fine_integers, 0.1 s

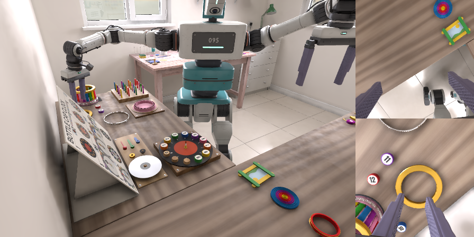R 188 -685 102, -7 -15 -99, 89 -45 0, 41. L 520 301 316, 0 0 -100, 9 -100 0, 128. Base. Camera 1171 -182 537, -87 1 -49, 1 100 1
18793,-68507,10173,25932,15981,-2143,4097,52042,30082,31566,-31383,-1387,21,12800,0,0,0

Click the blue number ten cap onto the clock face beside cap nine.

15304,-73875,10167,23720,18632,-2270,4097,52039,30072,31562,-31378,-1388,15,12800,-3,4,0
